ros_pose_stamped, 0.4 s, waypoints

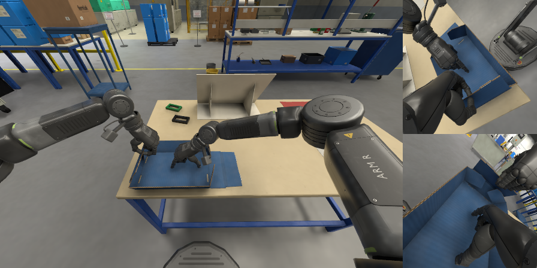R 447 72 12, 1 0 -100, -1 100 0, 73, tips 15 -14 121, 16 105 124, 6 44 74, -10 40 66, -21 39 59. L 445 227 103, -1 43 -90, -2 90 43, 0, tips 17 -33 107, 20 -48 106, 6 -45 62, -10 -43 56, -22 -42 51. Base. Head 0 39. Camera 120 0 530, 72 0 -70, 0 -100 0
right_pose: {position: {x: 0.4472, y: 0.0716, z: 0.0123}, orientation: {x: -0.006, y: 1.000, z: 0.001, w: 0.004}}
right_gripper: {position: 0.0732}
right_thumb: {thumb_x: 0.0149, thumb_y: -0.0136, thumb_z: 0.1213}
right_index: {index_x: 0.0155, index_y: 0.1055, index_z: 0.1238}
right_middle: {middle_x: 0.0061, middle_y: 0.0437, middle_z: 0.0743}
right_ring: {ring_x: -0.0098, ring_y: 0.0401, ring_z: 0.0658}
right_little: {little_x: -0.0213, little_y: 0.0391, little_z: 0.0593}
left_pose: {position: {x: 0.4454, y: 0.2271, z: 0.1025}, orientation: {x: 0.009, y: -0.976, z: -0.218, w: 0.002}}
left_gripper: {position: 0.0000}
left_thumb: {thumb_x: 0.0169, thumb_y: -0.0331, thumb_z: 0.1071}
left_index: {index_x: 0.0198, index_y: -0.0477, index_z: 0.1063}
left_middle: {middle_x: 0.0065, middle_y: -0.0448, middle_z: 0.0624}
left_ring: {ring_x: -0.0102, ring_y: -0.0427, ring_z: 0.0562}
left_little: {little_x: -0.0221, little_y: -0.0422, little_z: 0.0511}
base: {forward: 0.0000, left: 0.0000, turn_left: 0.000}
head: {pan: 0.000, tilt: 0.682}

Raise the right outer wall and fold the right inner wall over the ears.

right_pose: {position: {x: 0.4449, y: 0.0683, z: -0.0024}, orientation: {x: -0.007, y: 1.000, z: -0.002, w: 0.000}}
right_gripper: {position: 0.0584}
right_thumb: {thumb_x: 0.0155, thumb_y: -0.0077, thumb_z: 0.1223}
right_index: {index_x: 0.0160, index_y: 0.0908, index_z: 0.1273}
right_middle: {middle_x: 0.0061, middle_y: 0.0437, middle_z: 0.0744}
right_ring: {ring_x: -0.0098, ring_y: 0.0400, ring_z: 0.0659}
right_little: {little_x: -0.0209, little_y: 0.0384, little_z: 0.0593}
left_pose: {position: {x: 0.4446, y: 0.2398, z: 0.0822}, orientation: {x: 0.004, y: -0.961, z: -0.276, w: 0.005}}
left_thumb: {thumb_x: 0.0150, thumb_y: -0.0382, thumb_z: 0.1031}
left_index: {index_x: 0.0228, index_y: -0.0355, index_z: 0.0963}
left_middle: {middle_x: 0.0064, middle_y: -0.0443, middle_z: 0.0627}
left_ring: {ring_x: -0.0103, ring_y: -0.0429, ring_z: 0.0561}
left_little: {little_x: -0.0218, little_y: -0.0422, little_z: 0.0512}
base: {forward: -0.0001, left: 0.0001, turn_left: 0.000}
